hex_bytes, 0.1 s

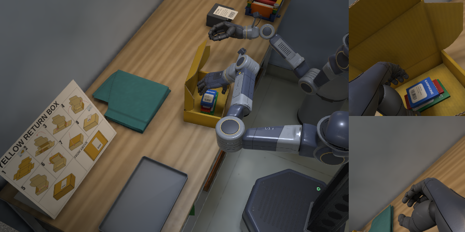R 165 1018 1235, -87 18 -47, -47 0 88, 23, tips 15 28 124, 21 66 125, 4 66 125, -12 67 122, -28 69 109. L 152 1092 978, 1 99 13, 97 2 -24, 73, tips 15 -2 124, 21 -91 125, 4 -91 126, -12 -92 122, -27 -91 109. Base. Camera 2008, -1 79 61, 100 1 0

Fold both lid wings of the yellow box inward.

8007E880980F803800C2280080080080080080080080080080080080080080080073F8417A48118DC7BE3A8800800800800800800800800800800800800800800800800800800
